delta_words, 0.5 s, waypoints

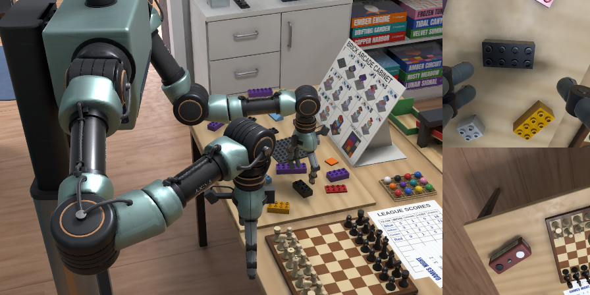R 29 781 870, 0 100 0, 0 0 100, 126, tips 0 -75 146, 12 74 147, -12 74 147. L 207 1011 1435, 0 100 0, 45 0 -89, 73, tips 0 45 146, 12 -44 147, -12 -44 147. Base. Camera 1107, -2 54 84, 100 3 0

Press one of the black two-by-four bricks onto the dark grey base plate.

R right 0 tipaway 0 L right 2 down 60 away 13 cw 1 open 1t500500500i500500500m500500500 B500500500
